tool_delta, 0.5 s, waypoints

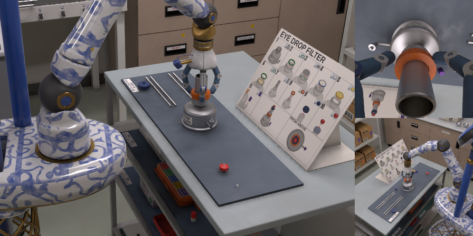R 93 826 1636, 0 100 1, -3 -1 100, 62, tips 0 -39 146, 33 20 146, -35 18 147. Base. Camera 949, 1 49 87, 100 -2 0

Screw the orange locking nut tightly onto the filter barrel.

R500500500500500375497t500500500i497497499m500500500 B500500500
